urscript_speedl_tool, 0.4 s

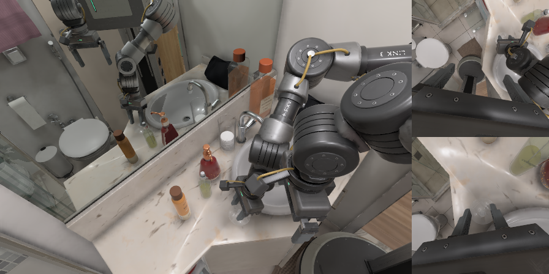R 41 707 290, -31 95 -7, -24 0 97, 43. L 131 436 180, 0 100 0, 1 0 100, 110. Camera 760, -7 75 66, 100 9 0

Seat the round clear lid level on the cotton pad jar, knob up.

speedl(in_tool([-0.023, 0.002, 0.033, 0.00, 0.00, 0.00]), a=5) # right
rq_move(155) # right
speedl(in_tool([0.000, 0.000, 0.000, 0.00, 0.00, 0.00]), a=5) # left
rq_move(0) # left
